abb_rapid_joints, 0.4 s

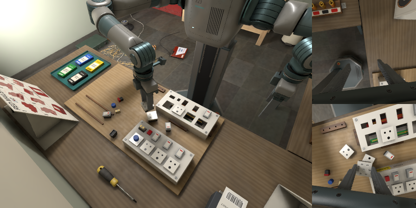R joints 94 17 -95 94 -87 86 -79, 605 -11 125, 1 0 -100, 41 91 0, 47. L joints 128 85 -121 139 97 -92 -37, 363 417 167, 0 0 -100, 100 0 0, 90. Torso joints 717. Base. Camera 950 320 727, -48 -39 -79, -60 80 -3
T_ROB_R: MoveAbsJ [93.8,16.7,-94.9,93.7,-87.3,85.9,-79.2], vmax, fine, tool0;
T_ROB_R: g_MoveTo 46.6;
T_ROB_L: MoveAbsJ [128.2,85.1,-120.8,138.8,97.3,-92.5,-36.9], vmax, fine, tool0;
T_ROB_L: g_MoveTo 89.8;
Set_torso [716.6];
Set_base [0.0,0.0,0.0];

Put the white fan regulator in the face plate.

T_ROB_R: MoveAbsJ [95.6,13.3,-96.3,102.1,-86.3,84.0,-20.5], vmax, fine, tool0;
T_ROB_R: g_MoveTo 36.6;
T_ROB_L: MoveAbsJ [128.5,85.1,-120.6,138.8,97.7,-92.8,-36.9], vmax, fine, tool0;
Set_torso [714.2];
Set_base [0.1,-0.1,0.0];
